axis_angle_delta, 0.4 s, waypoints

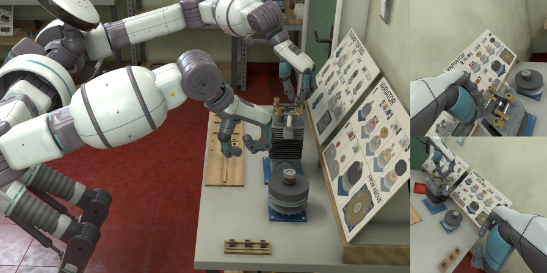R 719 -525 287, 0 0 -100, 94 34 0, 9, tips 24 37 133, 26 79 135, 9 54 93. L 877 -111 242, 5 -2 -100, -86 51 -5, 2, tips 23 -46 152, 34 -69 154, 8 -68 154. Base. Camera 686 -1513 896, -5 87 -49, 100 5 -1

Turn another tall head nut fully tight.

right position: 0.0 0.0 0.0; gripper: 0.9; thumb: 0.0 0.0 0.0; index: 0.0 0.0 0.0; middle: 0.0 0.0 0.0
left position: 0.0 0.0 0.1; rotation: 0.01 0.02 -1.00 17.7; gripper: 0.0; thumb: -0.2 -1.8 -0.7; index: -0.2 1.0 -0.4; middle: 0.0 0.8 -0.4
base: 0.0 0.0 0.0
